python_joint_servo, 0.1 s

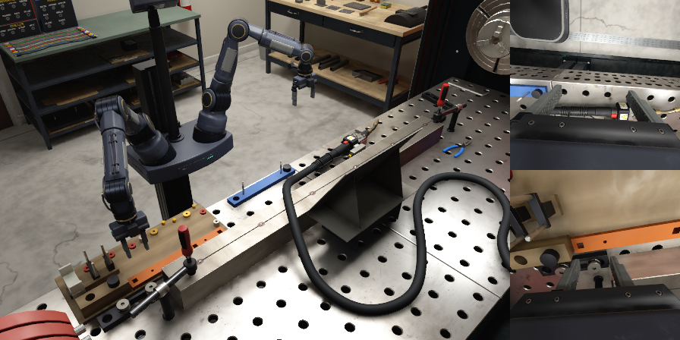R joints 19 41 -15 66 -4 55 -24, 532 -484 988, 20 -2 -98, 8 100 0, 50. L joints 4 9 -45 89 -8 70 -46, 278 530 1099, 0 0 -100, 0 100 0, 110. Torso joints 557. Base. Camera 1516 -765 1988, -63 50 -59, 64 77 -2
right.servo_j([0.330, 0.719, -0.259, 1.149, -0.071, 0.957, -0.423])
right.gripper.move(0.050)
left.servo_j([0.071, 0.164, -0.788, 1.559, -0.143, 1.226, -0.802])
left.gripper.move(0.110)
torso.move(0.557)
base.move(0.000, 0.000, 0.000)

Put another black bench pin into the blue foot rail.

right.servo_j([0.410, 0.811, -0.272, 0.927, -0.039, 1.077, -0.417])
